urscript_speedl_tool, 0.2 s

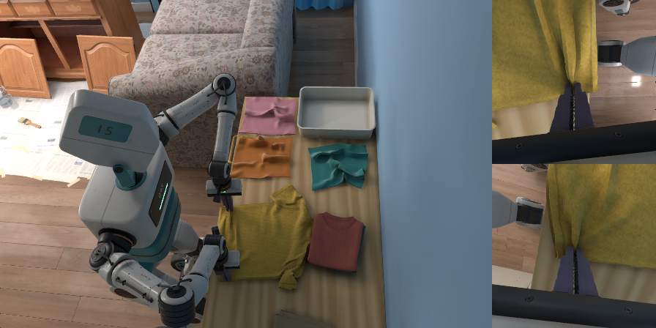R -237 1479 615, 1 100 0, 100 -1 -2, 3. L -235 1479 905, 0 100 0, -100 0 2, 3. Base. Camera 1493, -9 79 60, 99 11 0

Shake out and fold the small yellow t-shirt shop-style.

speedl(in_tool([0.001, 0.001, 0.005, 0.00, 0.00, 0.00]), a=5) # right
rq_move(254) # right
speedl(in_tool([-0.001, 0.000, 0.005, 0.00, 0.00, 0.00]), a=5) # left
rq_move(251) # left
set_base([0.000, 0.000, 0.00])
